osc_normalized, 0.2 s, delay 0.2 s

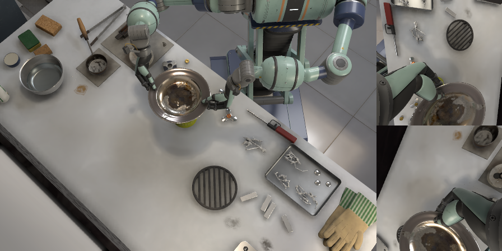R 340 -550 976, 78 47 -42, -17 -48 -86, 0, tips 15 39 125, 21 55 126, 4 52 126, -12 50 122. L 420 -351 977, -6 -92 -39, -27 -36 89, 0, tips 15 -39 124, 21 -55 125, 4 -52 126, -13 -50 122. Camera 1099 -419 2404, -38 0 -92, 6 100 -3

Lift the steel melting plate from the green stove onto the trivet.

[0.001, 0.000, 0.012, 0.000, 0.000, 0.000, 1.00, 0.000, 0.000, 0.000, 0.000, 0.000, 0.000, 0.000, 0.000, 0.000, 0.000, 0.000, 0.000, 0.003, 0.003, 0.007, 0.000, 0.000, 0.000, 0.99, 0.000, 0.000, 0.000, 0.000, 0.000, 0.000, 0.000, 0.000, 0.000, -0.001, 0.006, -0.004]
